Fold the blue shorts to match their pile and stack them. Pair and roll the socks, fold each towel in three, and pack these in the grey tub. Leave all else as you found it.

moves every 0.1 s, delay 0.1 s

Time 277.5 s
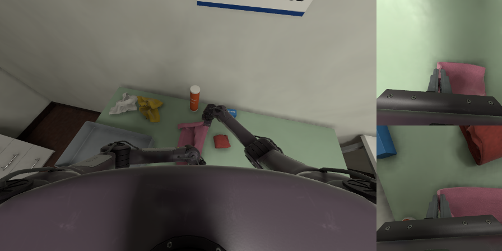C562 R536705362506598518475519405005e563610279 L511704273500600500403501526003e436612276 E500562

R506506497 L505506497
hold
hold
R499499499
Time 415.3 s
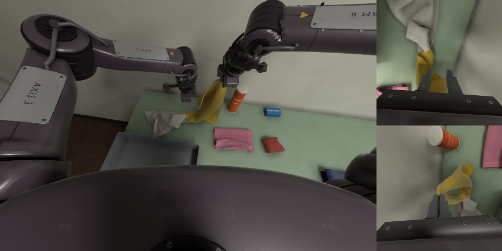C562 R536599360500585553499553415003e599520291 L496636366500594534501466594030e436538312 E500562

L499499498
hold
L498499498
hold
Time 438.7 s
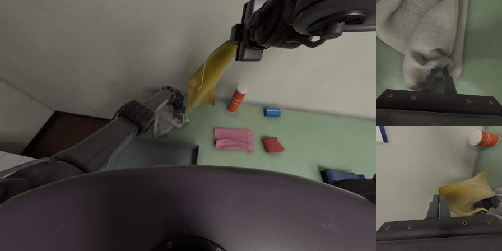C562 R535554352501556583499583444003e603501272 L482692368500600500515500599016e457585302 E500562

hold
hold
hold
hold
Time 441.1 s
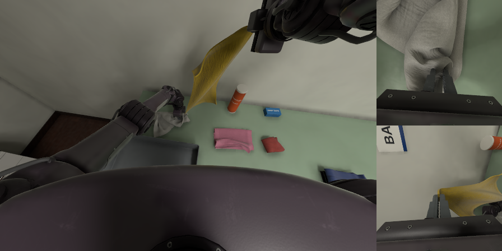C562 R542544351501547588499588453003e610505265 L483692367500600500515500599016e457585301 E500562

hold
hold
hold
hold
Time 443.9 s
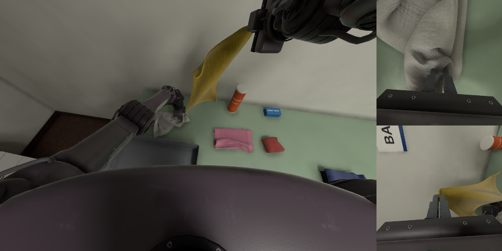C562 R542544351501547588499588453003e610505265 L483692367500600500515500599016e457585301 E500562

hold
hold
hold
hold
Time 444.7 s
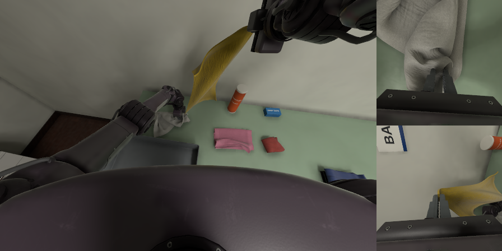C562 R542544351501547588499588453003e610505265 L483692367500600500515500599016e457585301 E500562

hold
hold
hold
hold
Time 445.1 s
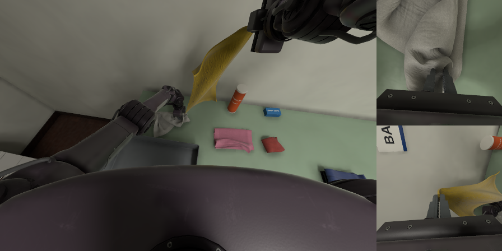C562 R542544351501547588499588453003e610505265 L483692367500600500515500599016e457585301 E500562

hold
hold
hold
hold
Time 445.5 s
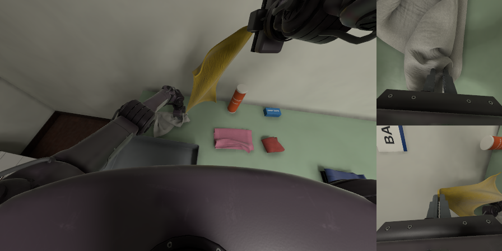C562 R542544351501547588499588453003e610505265 L483692367500600500515500599016e457585301 E500562

hold
hold
hold
hold
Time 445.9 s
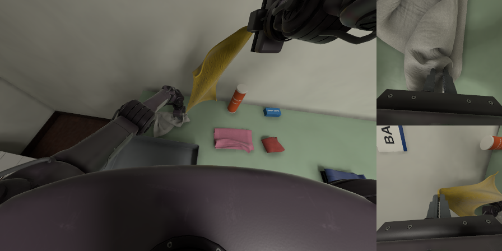C562 R542544351501547588499588453003e610505265 L483692367500600500515500599016e457585301 E500562

hold
hold
hold
hold
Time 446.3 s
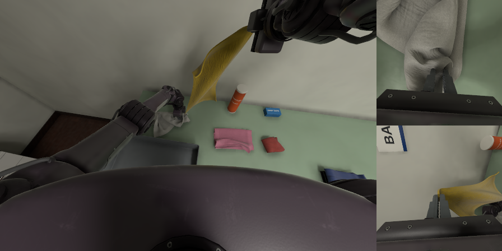C562 R542544351501547588499588453003e610505265 L483692367500600500515500599016e457585301 E500562

hold
hold
hold
hold
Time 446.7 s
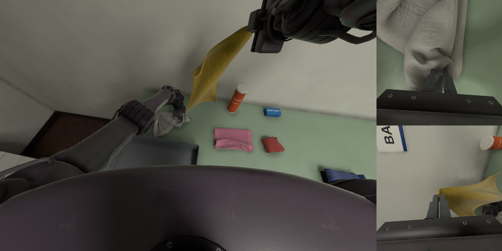C562 R542544351501547588499588453003e610505265 L483692367500600500515500599016e457585301 E500562

hold
hold
hold
hold
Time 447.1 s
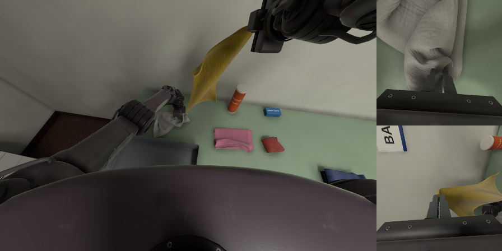C562 R542544351501547588499588453003e610505265 L483692367500600500515500599016e457585301 E500562

hold
hold
hold
R499505500499500499500
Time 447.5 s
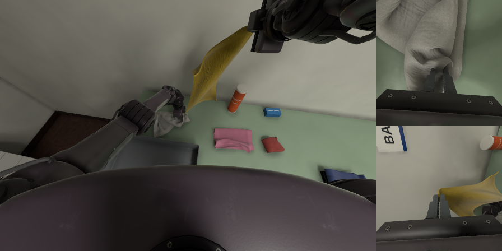C562 R542544351501547588499588453003e610505265 L483692367500600500515500599016e457585301 E500562

R498515501497500499500e496500506
R497524502495500500500e495501509
R497529503494500500500e495503513
R497533504493500499500e495505515 L496502496
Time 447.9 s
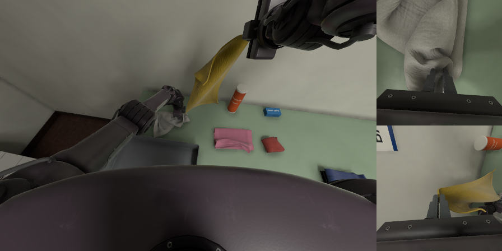C562 R542554353501553585499585447003e608506268 L482692367500600500515500599016e457585301 E500562

R497534505493500500500e495506515
R498534505493500500500 L496502496
R498533504494500500500
R498533505494500500500
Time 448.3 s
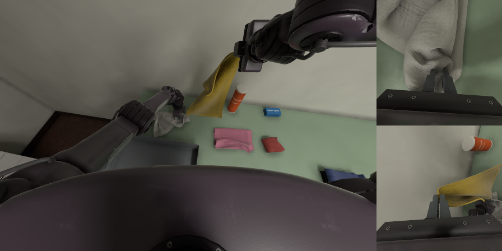C562 R541569356501562579499579438003e606508274 L482692368500600500515500599016e457585301 E500562

R498533506494500500500
R498532506494500500500e494507514
R498532505493500500500
R498531506494500500500
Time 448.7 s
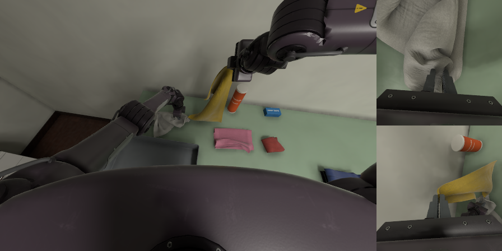C562 R541584359501569572499572431003e604512281 L482692368500600500515500599016e457585301 E500562

R499532506495500500500
R499531507496500500500
R499531508497500500500e494511513
R497530508e494511513
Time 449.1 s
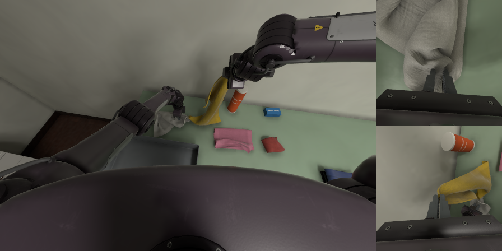C562 R541598362502573568499568427003e602517286 L482692367500600500515500599016e457585301 E500562

R496528509e496518514
R495528511502500500500e497524515 L496502495
R494528512503500500500
R492528513503500500500
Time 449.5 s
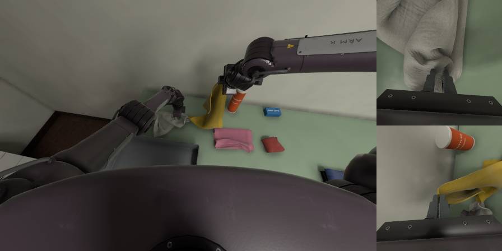C562 R540611367502572569499569428003e600525293 L482692367500600500515500599016e457585301 E500562

R491527513503499500500e492522514
R490527514504499500500e493526513
R491527514504500500500e490524513
R492527513503500500500e486519514
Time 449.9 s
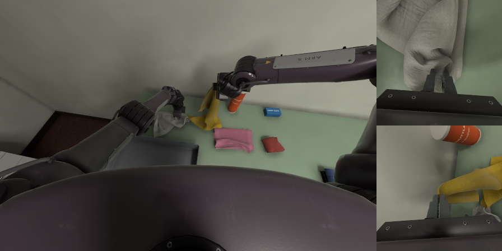C562 R536624374501568573499573432003e596535299 L482692367500600500515500599016e457585301 E500562

R491528513503500500500e485518512
R491528512e489525509
R493528511502500500500e491527507
R494528511
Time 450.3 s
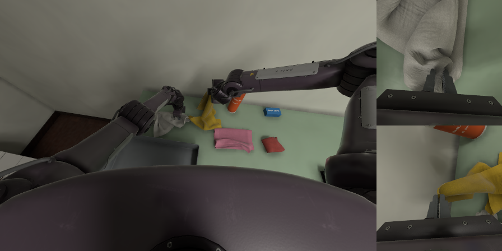C562 R533637380502566575499575434003e591545303 L483692367500600500515500599016e457585301 E500562

R493529510501499500500
R492529510501499500500e487524506 L496503495
R493529510501500500500e487528504
R494529510501500500500e482525505
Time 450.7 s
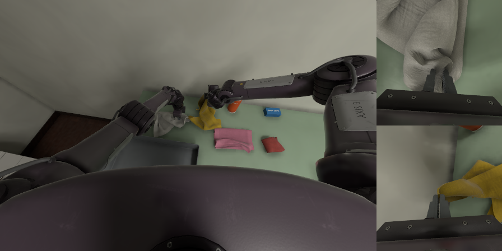C562 R531650385502565576500576435003e586555305 L483692367500600500515500599016e457585301 E500562

R494529510501500500500
R493530510501500500500
R493529509
R495522506e488524498
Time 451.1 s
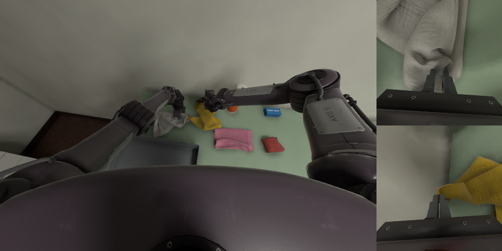C562 R528663390501564577500577436003e577565307 L483692367500600500515500599016e457585301 E500562

R497515504
hold
R499501500 L496502495
hold
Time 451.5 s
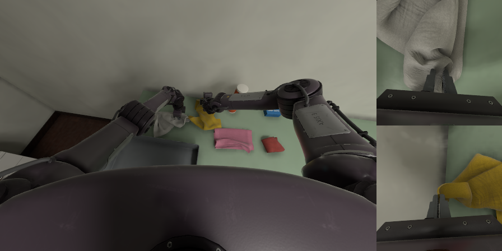C562 R528668391501564577500577436003e576569306 L483692367500600500515500599016e457585301 E500562

hold
R499499499
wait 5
R499500499500500500527
hold
hold
hold
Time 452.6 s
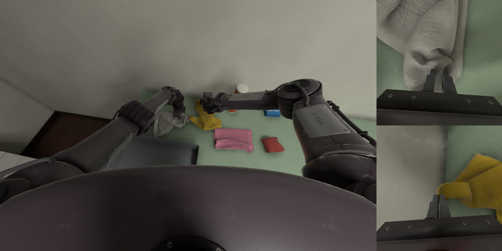C562 R527668391501564577499577436013e576569306 L483692367500600500515500599016e457585301 E500562

hold
hold
hold
hold
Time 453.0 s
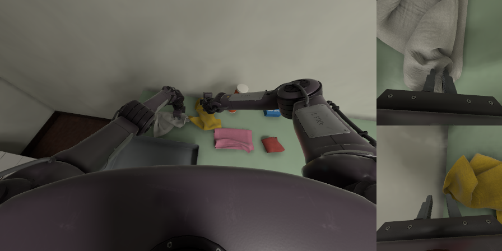C562 R527668391501564577500577436030e576569306 L483692367500600500515500599016e457585301 E500562

hold
hold
hold
hold
